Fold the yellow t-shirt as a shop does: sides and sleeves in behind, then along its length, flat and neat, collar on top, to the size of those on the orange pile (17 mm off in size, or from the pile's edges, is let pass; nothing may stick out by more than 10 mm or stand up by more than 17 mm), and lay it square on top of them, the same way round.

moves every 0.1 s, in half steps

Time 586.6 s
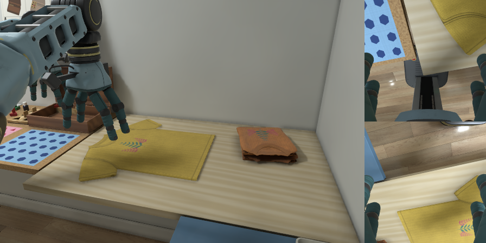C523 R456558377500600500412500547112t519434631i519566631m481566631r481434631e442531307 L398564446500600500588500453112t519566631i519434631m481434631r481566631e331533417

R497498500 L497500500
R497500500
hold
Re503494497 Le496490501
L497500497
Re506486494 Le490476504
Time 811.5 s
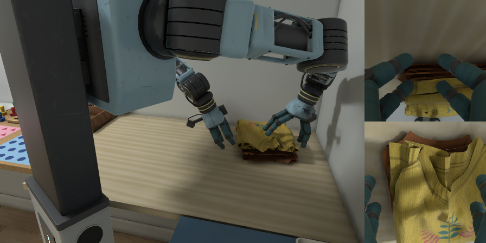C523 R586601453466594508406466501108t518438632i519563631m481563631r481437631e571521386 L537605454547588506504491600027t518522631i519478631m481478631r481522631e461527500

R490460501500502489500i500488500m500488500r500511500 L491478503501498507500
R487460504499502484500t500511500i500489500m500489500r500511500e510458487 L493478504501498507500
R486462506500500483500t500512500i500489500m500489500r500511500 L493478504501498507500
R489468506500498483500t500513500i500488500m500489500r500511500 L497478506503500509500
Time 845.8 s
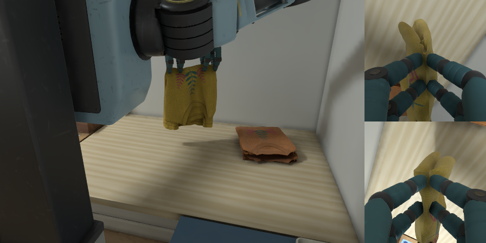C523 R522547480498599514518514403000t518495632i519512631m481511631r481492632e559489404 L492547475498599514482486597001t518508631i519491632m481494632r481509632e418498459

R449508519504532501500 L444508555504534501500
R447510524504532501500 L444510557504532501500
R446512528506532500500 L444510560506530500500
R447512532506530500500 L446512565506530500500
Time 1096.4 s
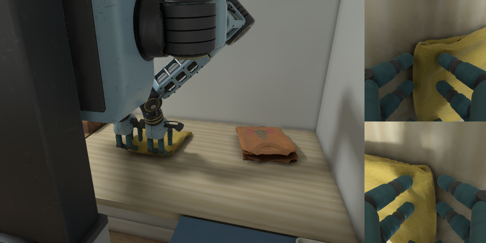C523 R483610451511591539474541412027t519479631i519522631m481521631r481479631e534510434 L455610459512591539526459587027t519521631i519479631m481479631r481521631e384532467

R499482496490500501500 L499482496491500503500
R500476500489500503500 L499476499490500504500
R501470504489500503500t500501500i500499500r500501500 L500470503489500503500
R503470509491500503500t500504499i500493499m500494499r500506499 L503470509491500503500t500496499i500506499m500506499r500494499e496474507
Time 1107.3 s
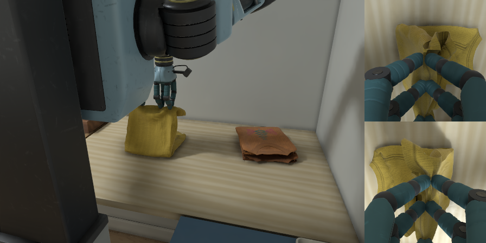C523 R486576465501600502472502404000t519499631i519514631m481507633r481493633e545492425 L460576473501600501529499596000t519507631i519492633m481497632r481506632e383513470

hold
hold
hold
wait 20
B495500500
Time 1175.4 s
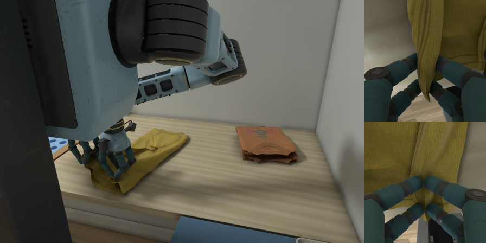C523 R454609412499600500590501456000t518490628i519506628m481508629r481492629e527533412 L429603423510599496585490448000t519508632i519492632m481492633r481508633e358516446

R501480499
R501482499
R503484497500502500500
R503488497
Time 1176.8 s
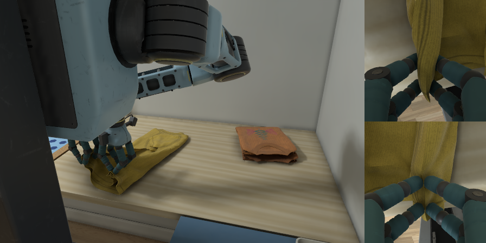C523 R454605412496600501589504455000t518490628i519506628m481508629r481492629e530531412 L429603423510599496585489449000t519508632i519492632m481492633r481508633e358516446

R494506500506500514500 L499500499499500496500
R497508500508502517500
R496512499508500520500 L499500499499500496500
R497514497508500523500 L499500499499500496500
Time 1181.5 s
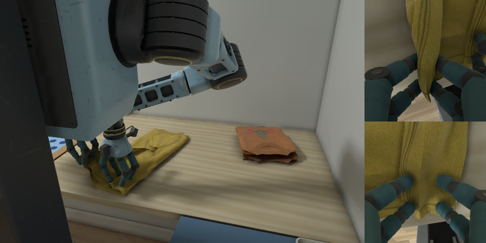C523 R455614411500600500589500454025t518479631i519520631m481521631r481480631e527535411 L427604423519598493584480449000t519508632i519492632m481492633r481508633e350516442

R501510499
R501506499t500495500i500506500m500505500r500494500
R499504499t500492500i500509500m500508500r500491500
hold
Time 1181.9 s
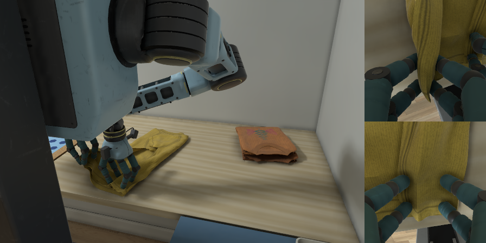C523 R455615411500600500589500454036t518474631i519526631m481526631r481474631e527536411 L427604423519598493584480449000t519508632i519492632m481492633r481508633e350516442

R496500499t500496500m500505500
R494498500
R493498501
R493500501
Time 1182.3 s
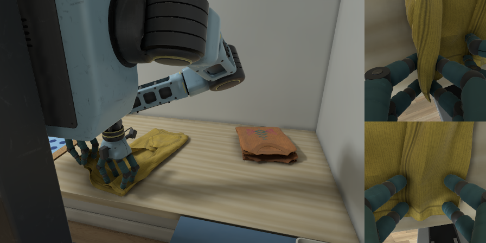C523 R454615412500600500589500454042t518471631i519529631m481529631r481471631e526536411 L427604423519598493584480449000t519508632i519492632m481492633r481508633e350516442

hold
R497500500
R497498500
hold
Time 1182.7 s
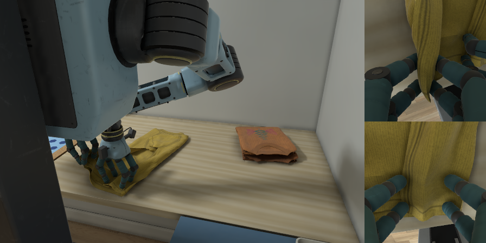C523 R453615412500600500589500454042t518471631i519529631m481529631r481471631e525536411 L427604423519598493584480449000t519508632i519492632m481492633r481508633e350516442

hold
hold
R500492497t500505500i500494500m500495500r500505500
R501484496
R504478496t500505500i500494500m500495500r500505500
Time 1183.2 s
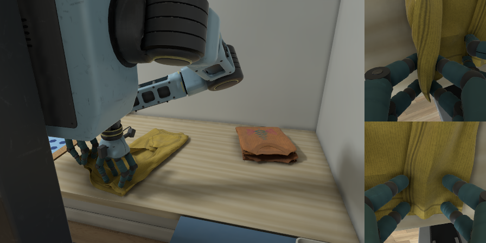C523 R453615412500600500589500454037t518474631i519527631m481527631r481473631e525536412 L427604423519598493584480449000t519508632i519492632m481492633r481508633e350516442

R506476497t500502500i500498500m500498500r500502500
R507476496501500501500t500512496i500482494m500482494r500518494
R510476496t500502500i500498500m500497500r500503500
R516476493501500504500t500508498i500487496m500487496r500513496
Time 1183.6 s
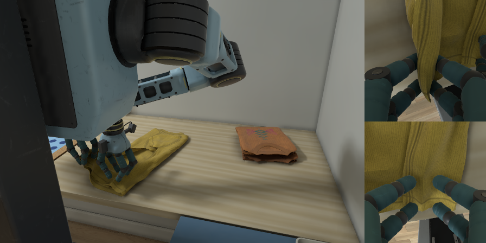C523 R454610412499600501589501454016t518483629i519515629m481515629r481484629e527534412 L427604423519598493584480449000t519508632i519492632m481492633r481508633e350516442

R521476493501500507500t500496502i500506502m500506502r500494502
R531476492503500509500 L503496497500500503500
R538476490503500509500r500493502 L504494496501498504500
R550476491503500509500t500498500 L507492496501498507500
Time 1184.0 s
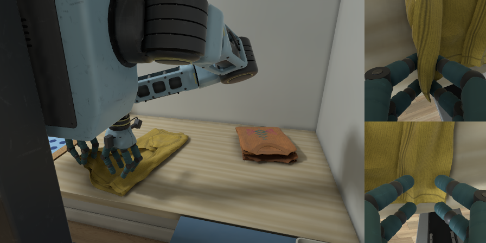C523 R458606411495600502589505454023t518480631i519519631m481520631r481480631e535531409 L428603423518598493584481449000t519508632i519492632m481492633r481508633e351516443

R557476489504500510500 L506492494503498509500
R561480488504500510500e577468453 L509492494504498510500
R562482489504500510500 L510490493504496510500
R561484491504498510500 L511490492504496510500
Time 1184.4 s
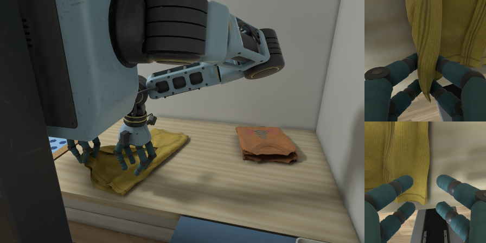C523 R468602409489599505588512455025t518479631i519520631m481521631r481479631e547526401 L429602422513599495586486450000t519508632i519492632m481492633r481508633e355516445

R558488493503496509500 L511492492504496513500
R555490493504494507500 L514494492506496514500
R554492498503494506500 L516496490504494516500
R552492499504494504500 L517496489505494517500
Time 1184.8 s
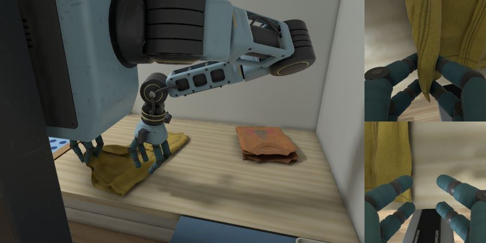C523 R477600408484599506589517457025t518479631i519521631m481521631r481479631e558522389 L430601421506600498588493452000t519508632i519492632m481492633r481508633e363516448

R549494502503494506500 L519498487505494517500
R547494502503494506500 L521502487508494517500
R542496503501494504500 L524506485508492517500
R537496503503496503500 L526510486510492518500
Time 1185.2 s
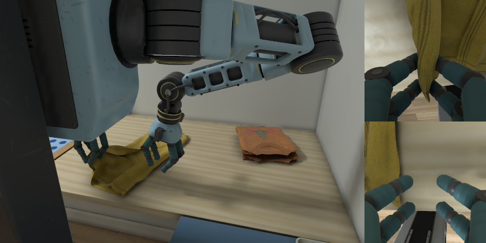C523 R486599409480598508590521461025t518479631i519521631m481521631r481479631e564519378 L434601419495600502590506456000t519508632i519492632m481492633r481508633e375518451

R532496505503496503500 L527512485507492518500
R530498505503496503500 L524516485507492518500
R528498503 L524516485508494517500
R524500502501498501500 L524518485508494517500
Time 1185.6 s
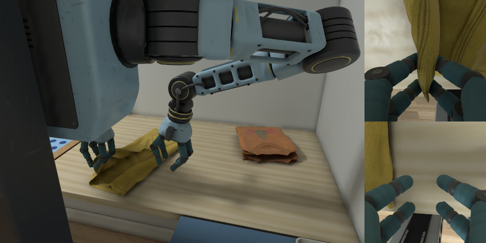C523 R492599410478597508590524464025t518479631i519521631m481521631r481479631e566517371 L438604417483598506590518461000t518508632i519492633m481492633r481507632e388522452

R521498502501498501500 L523518486507496516500e569518491
R513500502 L521520487507496516500e562518489
L517520489507496513500e554514489
L514520492506496511500
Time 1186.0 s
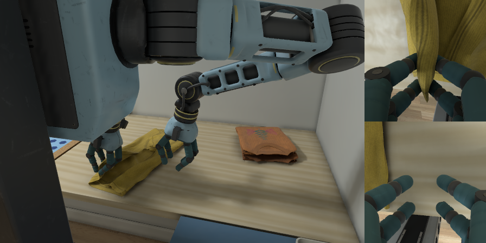C523 R495599410477597509590525465025t518479631i519521631m481521631r481479631e567516368 L442607415474596510589528464000t518508632i519492633m481492633r481507632e399525450

L510518493506498509500
L509516494504500510500
L506516494504500507500
L506514494503500509500
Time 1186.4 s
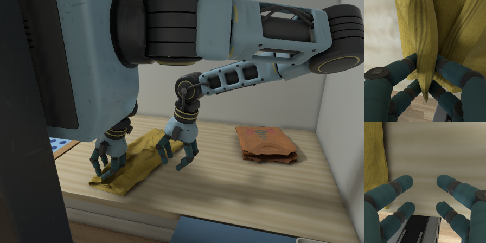C523 R495599410477597509590524465025t518479631i519521631m481521631r481479631e567516368 L444610414468594512587535466000t518508632i519492633m481492633r481507632e405527448

L504514496503500506500
hold
L501504499501500501500
hold
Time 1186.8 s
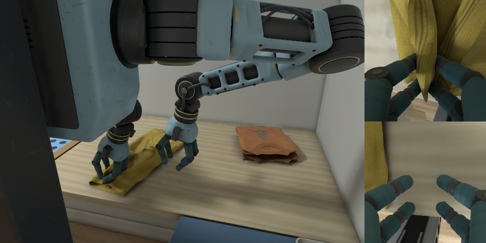C523 R495599410477597509590524464025t518479631i519521631m481521631r481479631e567516368 L445612414465593513586537466000t518508631i519492633m481492633r481507632e408529447

L499500499
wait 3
R496498499 L497500500
L496500501
hold
hold
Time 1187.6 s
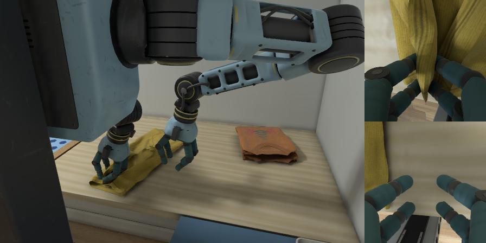C523 R495599410477597509590524464025t518479631i519521631m481521631r481479631e567516368 L445612414465593513586538467000t518508631i519492633m481492633r481507632e408529447

hold
L497496497
L497492497501500501500
L496488496
L499488496501500504500
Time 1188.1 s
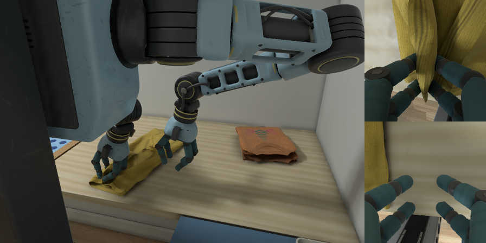C523 R495599410477597509590524464025t518479631i519521631m481521631r481479631e567516368 L445611414464592514586538467000t518508631i519492633m481492633r481507632e408528447

L497488494
L497488494501500504500
L497488494501500504500
L497490494503500506500
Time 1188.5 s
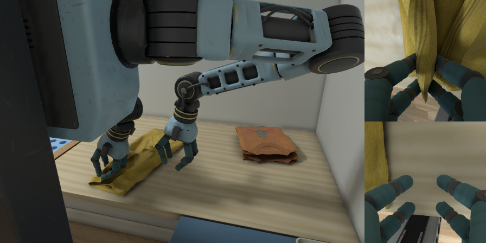C523 R495599410477597509590524464025t518479631i519521631m481521631r481479631e567516368 L445609413462591514585540467000t518508631i519492633m481492633r481507632e409528447

L499492493503500506500
L500494492503500506500
L503496492503500509500
L503496492503500509500
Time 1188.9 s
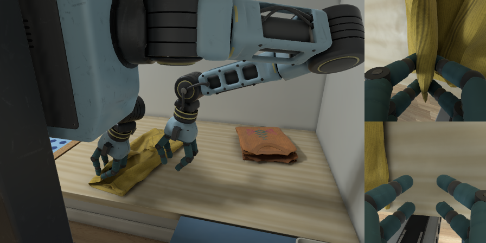C523 R495599410477597509590524464025t518479631i519521631m481521631r481479631e567516368 L445608413459590516584543467000t518508631i519492633m481492633r481507632e412528446

L503498492503500509500
L499502493504500507500
L497506494503500509500
L497510494503500509500
